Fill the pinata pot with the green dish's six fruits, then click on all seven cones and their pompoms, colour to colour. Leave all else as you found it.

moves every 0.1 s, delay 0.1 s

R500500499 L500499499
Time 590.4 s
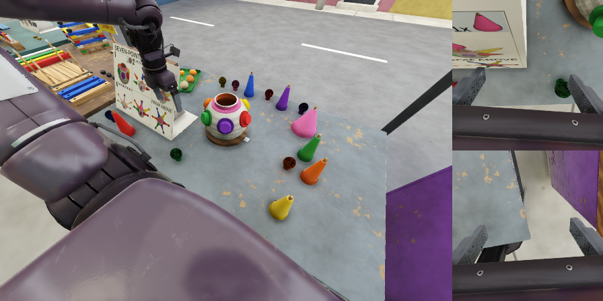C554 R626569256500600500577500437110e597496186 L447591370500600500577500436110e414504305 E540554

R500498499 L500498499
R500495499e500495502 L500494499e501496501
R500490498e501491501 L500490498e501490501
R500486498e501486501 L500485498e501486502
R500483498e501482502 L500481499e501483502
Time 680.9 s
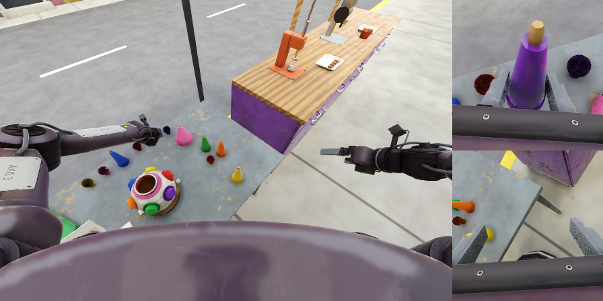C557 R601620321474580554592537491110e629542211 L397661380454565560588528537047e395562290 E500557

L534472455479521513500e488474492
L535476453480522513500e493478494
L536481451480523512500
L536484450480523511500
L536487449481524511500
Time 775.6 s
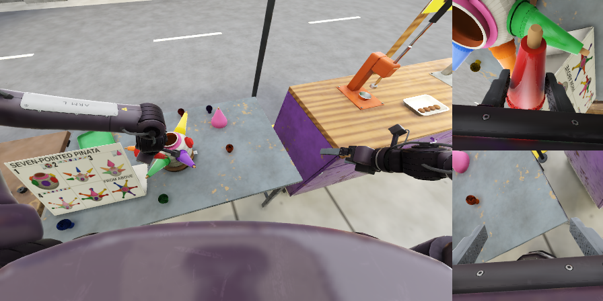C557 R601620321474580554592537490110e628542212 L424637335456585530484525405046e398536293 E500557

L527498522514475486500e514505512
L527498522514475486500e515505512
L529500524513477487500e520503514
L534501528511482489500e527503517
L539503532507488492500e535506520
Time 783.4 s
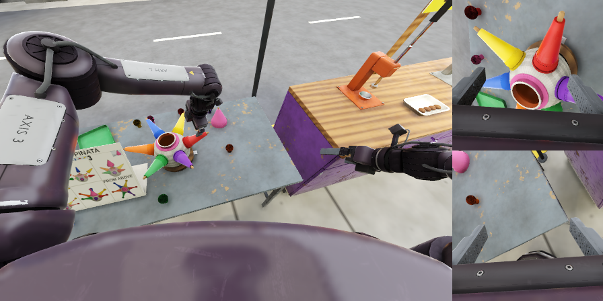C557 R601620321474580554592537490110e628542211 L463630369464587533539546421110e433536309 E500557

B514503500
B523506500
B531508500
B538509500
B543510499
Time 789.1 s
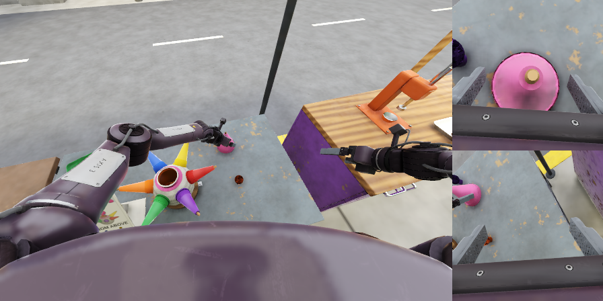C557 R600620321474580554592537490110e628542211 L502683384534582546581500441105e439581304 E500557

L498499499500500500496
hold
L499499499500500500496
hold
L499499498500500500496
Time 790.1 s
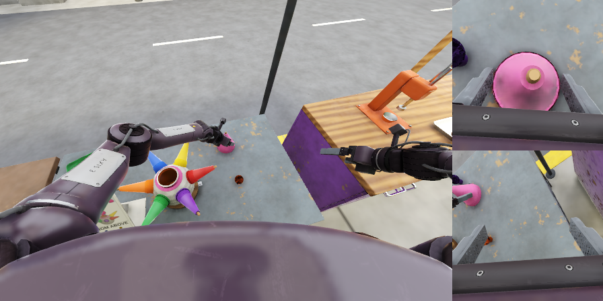C557 R601620321474580554592537490110e628542211 L502683384534582546581500441085e439581304 E500557

L499499498500500500496
hold
L499499499500500500496
hold
hold
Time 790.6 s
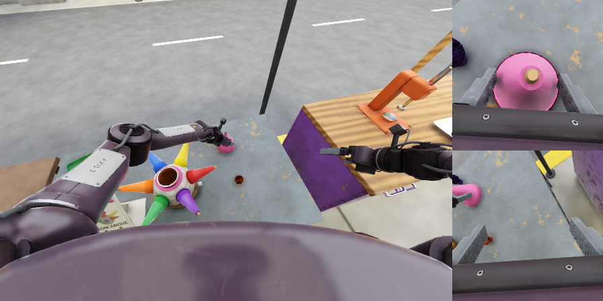C557 R601620321474580554592537490110e628542211 L502683384534582546581500441080e439581304 E500557

hold
L499499498500500500496
hold
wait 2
L498477499500502500500e491483506
L497456497500504500500e479468510
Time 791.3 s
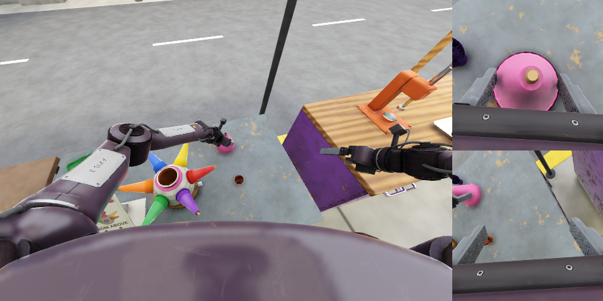C557 R601620321474580554592537490110e628542211 L502679383534582546580500440080e437578305 E500557

L490448490499507501500
L485449481498510501500
L477453474498512501500
L472460468498512501500e458467490
L469467463499512501500e457471484
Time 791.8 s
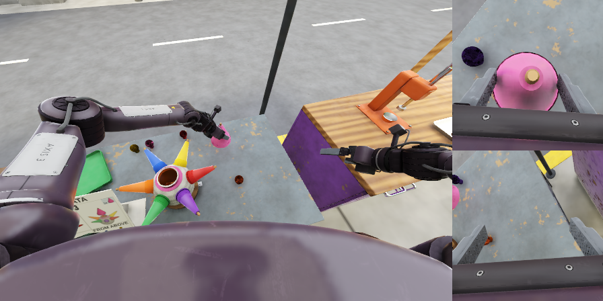C557 R601620321474580554592537491110e628542211 L494656375539584538570501428080e419562306 E500557

L467471461499512501500e458474479
L464475459499513501500
L463478458499513500500
L463482457499512499500
L462483457499512499500
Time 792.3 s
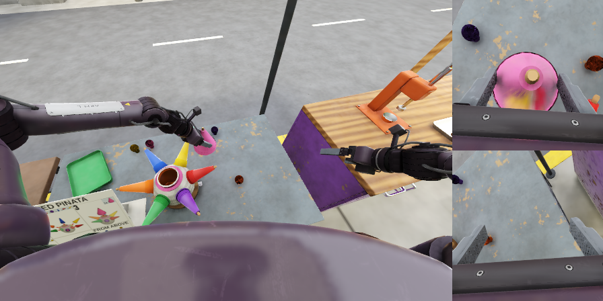C557 R601620321474580554592537490110e628542211 L476641353546584528551500414080e395548292 E500557

L462486456499513499500e469490460
L462488456500513499500
L462490456500512499500e471504450
L461492455500512499500e476510447
L463495457500512498500
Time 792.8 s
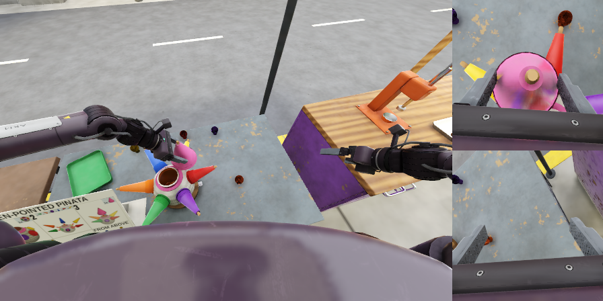C557 R601620321474580554592537491110e628542211 L454634328553584516529500404080e375547261 E500557

L467498462500511498500
L473503469500508499500
L480508477500506499500
L490506487500504499500
L497502495
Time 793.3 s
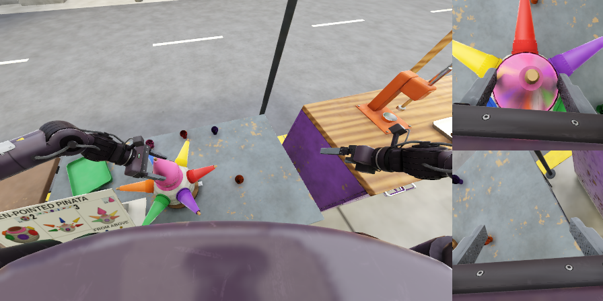C557 R601620321474580554592537490110e629542212 L441636314557582509515500401080e371551244 E500557

hold
hold
L499505499
L499511500500500501500
L499513500
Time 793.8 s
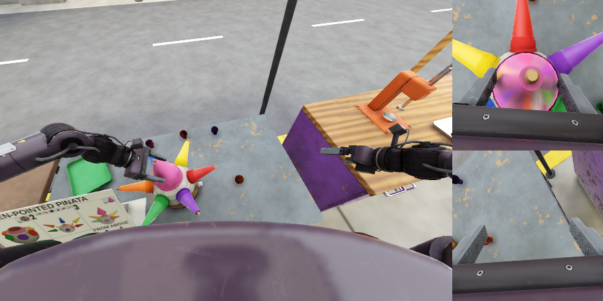C557 R601620321474580554592537490110e629542212 L441638314556582508515500401081e371551246 E500557

L499512500
L499511499
L500509498
L500507499
L499505499
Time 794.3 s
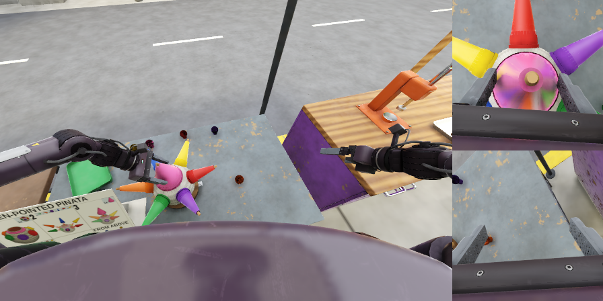C557 R601620321474580554592537490110e628542212 L441643314556582508514500401081e371551248 E500557

L498505499
hold
hold
L498507499
L498509499
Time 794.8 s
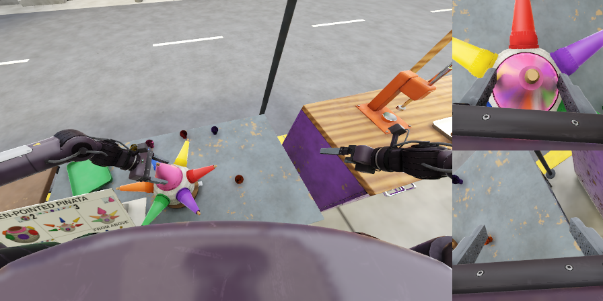C557 R601620322474580554592537490110e628542213 L441643314557582508514500401080e371551249 E500557

L498509498
L498510499
hold
L498509499
L498506499
L498502499
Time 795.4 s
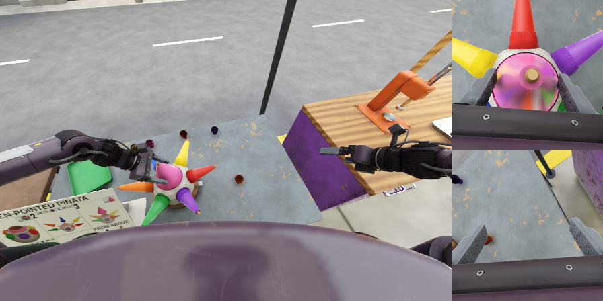C557 R601620322474580554592537490110e628542213 L441644314557582508514500401080e371551249 E500557

L498498499
L498495499
hold
hold
hold
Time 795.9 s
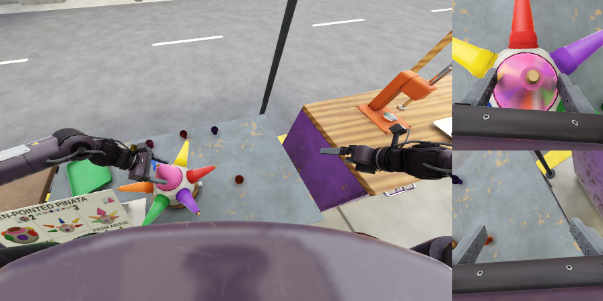C557 R601620321474580554592537490110e628542212 L441642314556582508514500401078e371551248 E500557

L499498499501500500496
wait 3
L499499499500500500496
hold
hold
L499494499
